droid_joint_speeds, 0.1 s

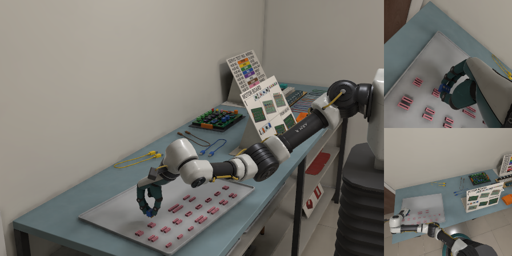R joints 41 40 65 -4 -98 75, 464 -649 58, 0 0 -100, -16 -99 0, 12, tips 15 33 124, 23 60 126, 7 60 125, -10 41 62, -21 40 56. Torso joints 280. Base. Camera 1522 -6 722, -86 -41 -31, -43 90 0

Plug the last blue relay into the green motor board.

[0.18, 0.36, 0.18, 0.48, -0.17, -0.29, 1.00, 0.000, 0.000, 0.000, 0.000, 0.000, 0.000, 0.000, 0.000, 0.000, 0.000, 0.000, -0.017, -0.005, -0.008, -0.014, 0.000, 0.000, 0.000, 0.00]
